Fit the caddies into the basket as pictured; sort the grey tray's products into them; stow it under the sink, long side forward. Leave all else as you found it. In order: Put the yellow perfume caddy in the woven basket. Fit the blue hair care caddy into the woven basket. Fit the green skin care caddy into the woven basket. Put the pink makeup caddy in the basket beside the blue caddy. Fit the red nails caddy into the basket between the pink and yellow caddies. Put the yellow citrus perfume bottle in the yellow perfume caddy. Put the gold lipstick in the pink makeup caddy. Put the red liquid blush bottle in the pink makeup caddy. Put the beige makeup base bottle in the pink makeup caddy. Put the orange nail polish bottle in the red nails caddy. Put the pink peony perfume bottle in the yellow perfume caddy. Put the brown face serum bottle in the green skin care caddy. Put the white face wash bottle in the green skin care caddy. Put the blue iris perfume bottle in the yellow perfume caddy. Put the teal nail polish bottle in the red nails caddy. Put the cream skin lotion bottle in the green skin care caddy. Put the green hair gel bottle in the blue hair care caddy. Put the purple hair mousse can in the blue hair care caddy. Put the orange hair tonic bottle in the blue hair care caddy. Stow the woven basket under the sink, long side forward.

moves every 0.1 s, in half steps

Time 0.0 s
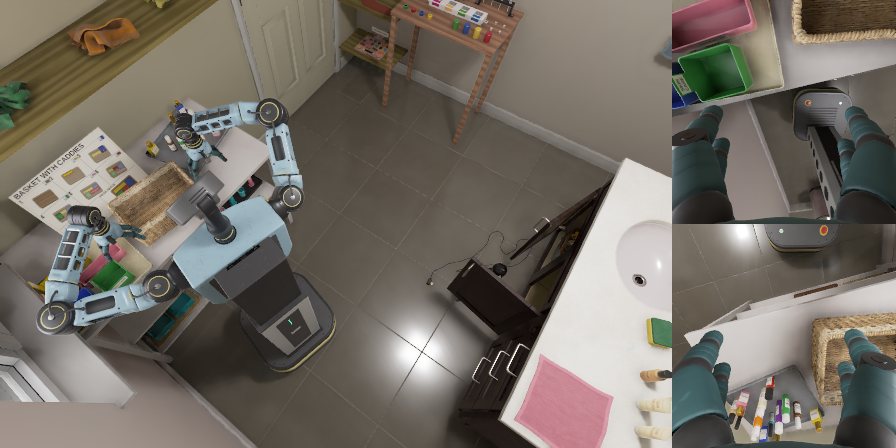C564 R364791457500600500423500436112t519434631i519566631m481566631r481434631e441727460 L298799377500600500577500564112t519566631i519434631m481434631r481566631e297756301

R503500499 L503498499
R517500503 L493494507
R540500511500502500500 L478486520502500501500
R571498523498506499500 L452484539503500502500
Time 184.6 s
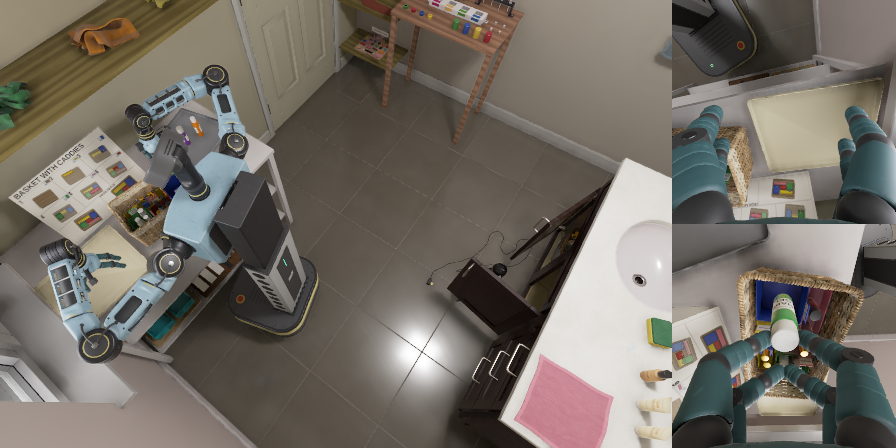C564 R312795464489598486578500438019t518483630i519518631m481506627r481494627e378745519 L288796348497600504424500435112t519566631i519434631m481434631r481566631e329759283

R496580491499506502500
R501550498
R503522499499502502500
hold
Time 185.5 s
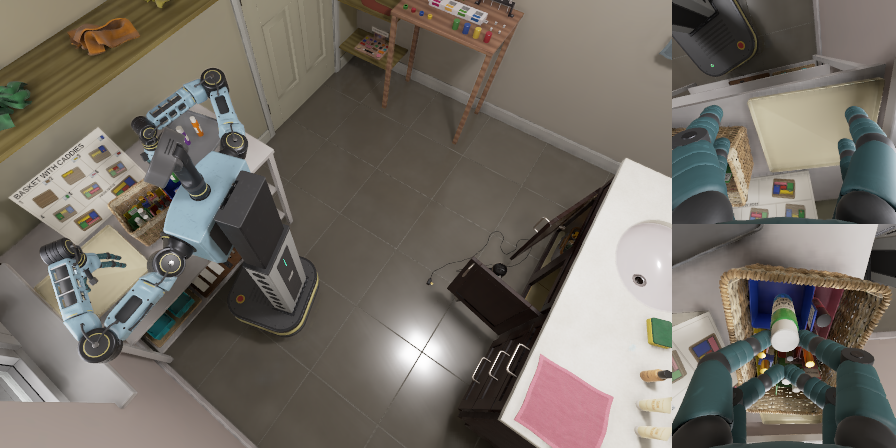C564 R311806463488598486576500436019t518483630i519518631m481506627r481494627e377749520 L288796349497600504424500435112t519566631i519434631m481434631r481566631e329759283

R494532494
R496560495
R498580499
R503586499e487524499
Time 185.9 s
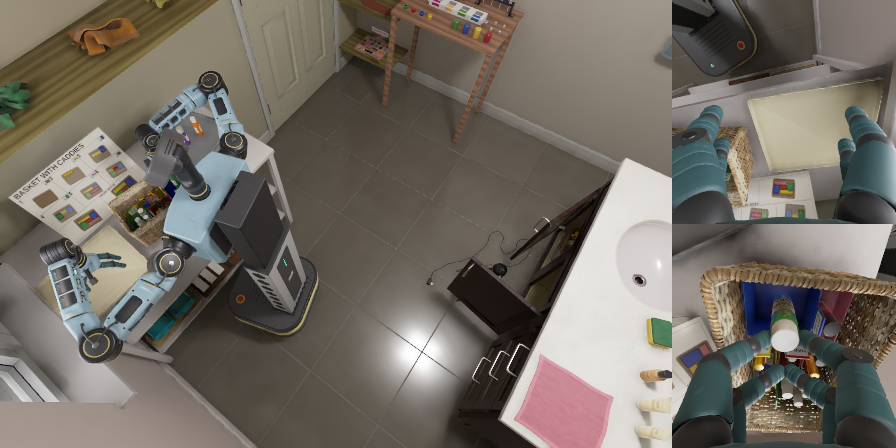C564 R310817462489598486576500436019t518483630i519518631m481506627r481494627e374752520 L288796349497600504424500435112t519566631i519434631m481434631r481566631e329759283

R504580500
R504562500t500512496i500479491
R503546499t500509497i500484494m500495498r500505498
R502526501t500503499i500494498m500498499r500502499
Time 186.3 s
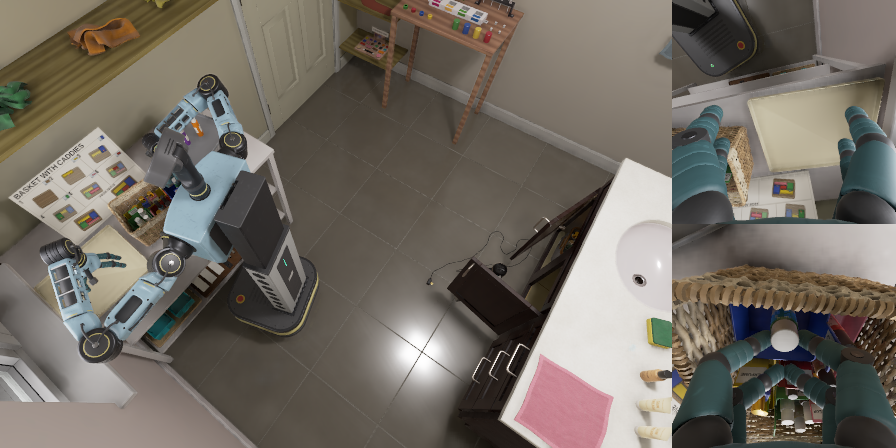C564 R311828462489598486577500436019t518483631i519518631m481506627r481494627e372756519 L288796349497600504424500435112t519566631i519434631m481434631r481566631e329759283

Rt500499500i500501500m500501500r500499500
Rt500497500i500503500m500503500r500497500
Rt500495500i500505500m500505500r500495500
Rt500494500i500506500m500511502r500489502
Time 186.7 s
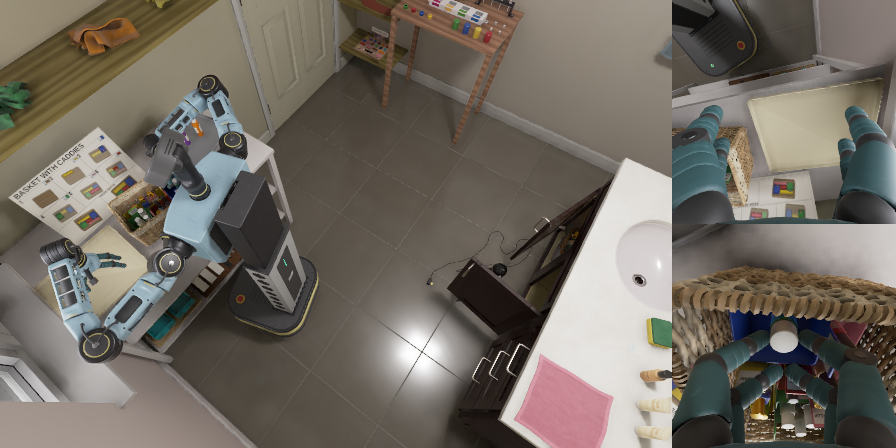C564 R311829462488598486576500436027t518479631i519522631m481510627r481490627e372756519 L288796349497600504424500435112t519566631i519434631m481434631r481566631e329759283

Ri500503500m500512503r500488503
Rt500499500m500511503r500489503
Ri500499500
Rr500496501
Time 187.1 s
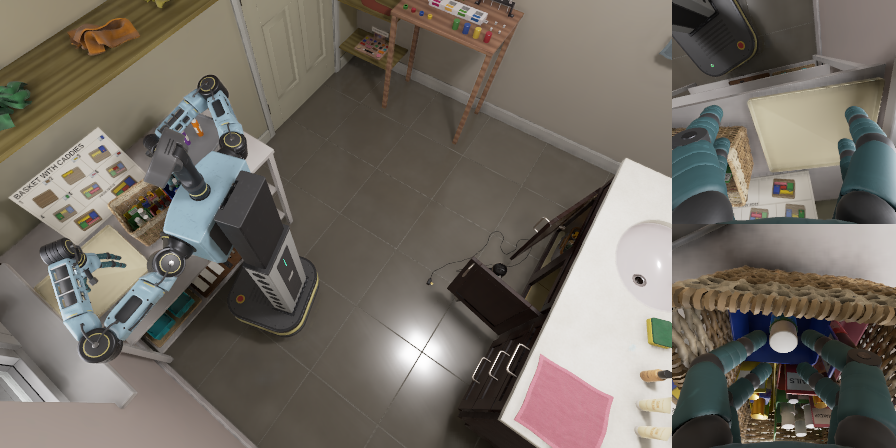C564 R311829462488598486576500436031t518476631i519524631m481522630r481478630e372756519 L288796349497600504424500435112t519566631i519434631m481434631r481566631e329759283

Rm500503501r500497501
Rm500502501
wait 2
R503478499
R502452501t500495500i500505500m500505500r500495500
R499420509
